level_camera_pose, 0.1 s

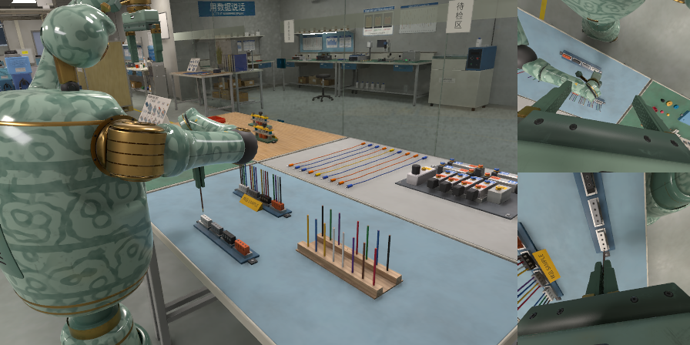R -221 447 1165, 1 100 1, -82 1 -58, 4. L -318 36 1103, 0 100 0, -75 0 66, 110. Base. Camera 1405, -2 34 94, 100 6 0
R445612541501600501418501442004 L420509526500600500425500566110 B500500500

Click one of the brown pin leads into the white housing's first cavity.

R445614541501600501418501442000
